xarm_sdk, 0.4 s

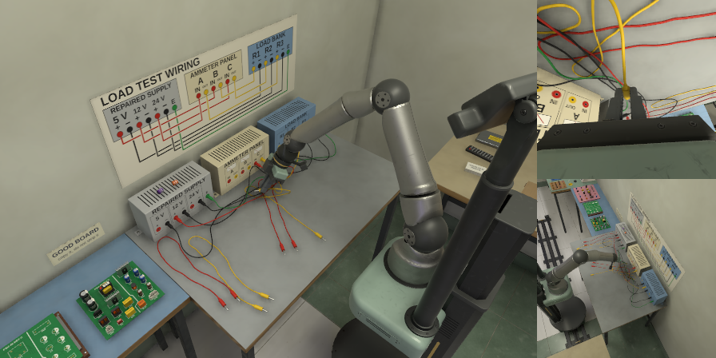R 594 72 902, 28 41 -87, -82 58 1, 11. Base. Camera -112 799 1868, 51 -54 -67, -73 -68 -1
arm.set_servo_cartesian([594.2, 71.8, 902.4, 179.5, 29.8, -125.6])
arm.set_gripper_position(82)
base.move(0.0, 0.0, 0.0)

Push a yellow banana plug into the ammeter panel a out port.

arm.set_servo_cartesian([673.0, 61.7, 881.2, 180.0, 29.9, -163.1])
arm.set_gripper_position(3)
base.move(0.0, 0.1, 0.0)
